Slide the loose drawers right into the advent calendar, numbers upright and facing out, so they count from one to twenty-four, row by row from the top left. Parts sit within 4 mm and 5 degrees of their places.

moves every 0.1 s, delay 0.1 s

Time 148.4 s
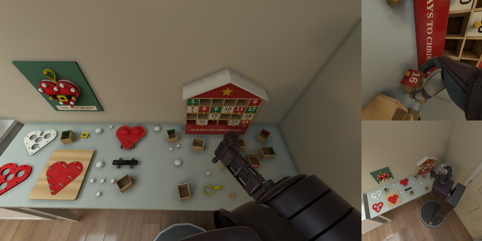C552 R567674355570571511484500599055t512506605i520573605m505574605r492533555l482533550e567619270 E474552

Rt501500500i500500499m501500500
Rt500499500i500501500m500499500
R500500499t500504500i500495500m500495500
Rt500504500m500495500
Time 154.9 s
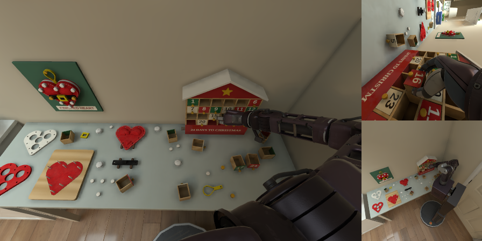C552 R552643369500571570400500500041t512512604i520566605m505566605r491536547l482535543e599569294 E474552

R499499505
R499499504
Rt502519497
hold
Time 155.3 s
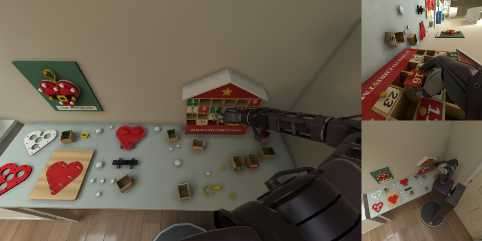C552 R552642371500571570400500500041t512512604i520566605m505566605r491536547l482535543e599569295 E474552

hold
R499500500t501512498i500493499m500494499
R500500499t500503500i500498500m500499500
Rt500499500i500502500m500502500
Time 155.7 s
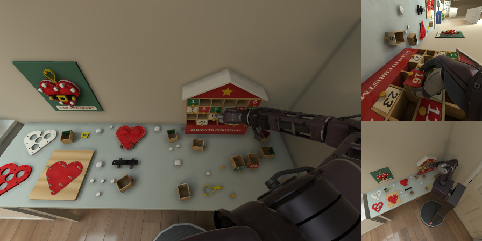C552 R552642371500571570400500500042t512512604i520566605m505566605r491536547l482535543e599569295 E474552

Rt500497500i500504500m500504500
R499500497t500494500i500506500m500506500r500500501l500500501
R499500494t500491500i500509500m500508500r500499504l501498502
R499500488t500494500i500506500m500505500r500499503l500499502
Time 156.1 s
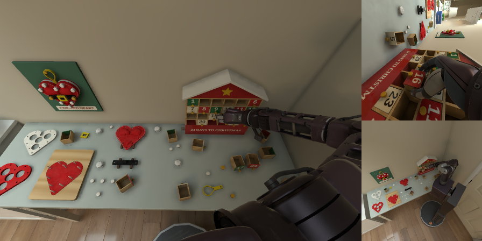C552 R552642370500571570400500500052t512507605i520571606m505572605r491536548l481535543e599569295 E474552

R498499484501501500500r500499505l500499504
R498500482503500500500r500500503
R500500484504500500500r500501503
R507500489505500500500r500500502l501500501
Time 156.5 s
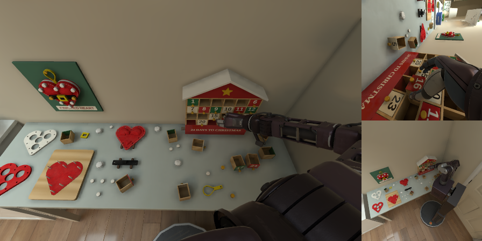C552 R552643365500570572400500500060t512503604i520576606m505575605r491535553l481533547e601569291 E474552

R512500494505500500500l501500501
R516501499505500499500l500500501
R515501502504501499500r500499501l500500501
R509501506503501500500l500500501
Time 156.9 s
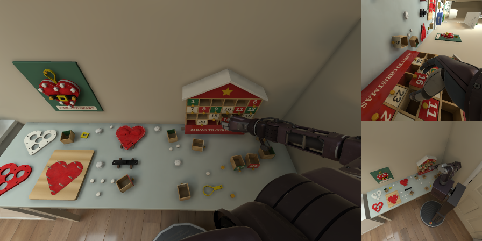C552 R557643363501565576400501501060t512503604i520576606m505575605r491535554l482533549e603572284 E474552

R503500510
R500499514501500500500
R500499516
R499499514
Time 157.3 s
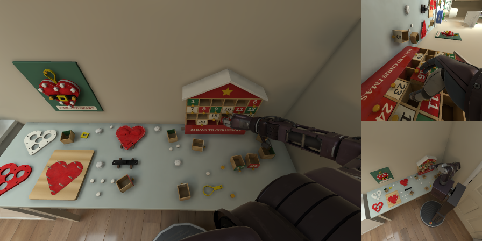C552 R559643367501563578400500501060t512503604i520576606m505575605r491534555l482533549e602574284 E474552

R499499511
R499499507
R499500505
hold
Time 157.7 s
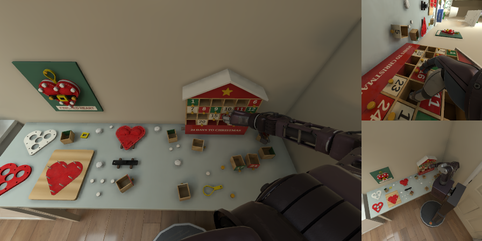C552 R559643371501563578400500501060t512503604i520576606m506574605r491534555l482533549e601574288 E474552

Rm499502500
hold
hold
R499500494m499502501
R499500484
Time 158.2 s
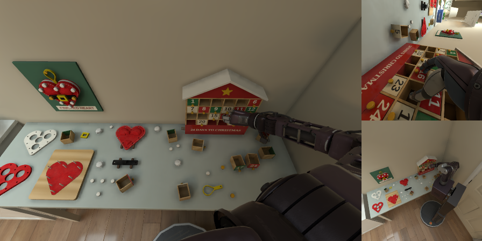C552 R559643372501563578400500501060t512503604i520576606m506575605r491534555l482533549e600575289 E474552

R499503471498499499500
R501506460497498499500
R503513451493495500500m500499500
R506519445489493500500
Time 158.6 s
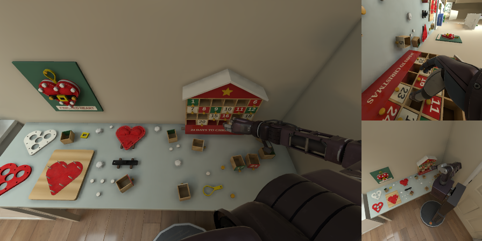C552 R560645359500565576400501499061t512503604i520576606m505576606r491534555l482533549e604573282 E474552

R509523443486491499500
R512524446486491499500
R513524453488491499500
R513523463491493499500
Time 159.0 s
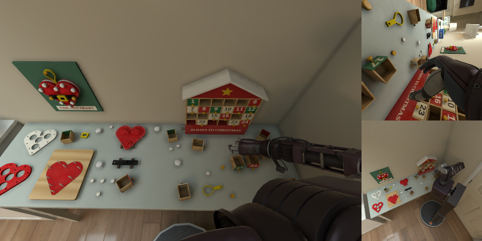C552 R564654337492578562401501487061t512503604i520576606m505576606r491534555l482533549e607568276 E474552

R509522476494496499500
R504519488
R500513496
R499508499
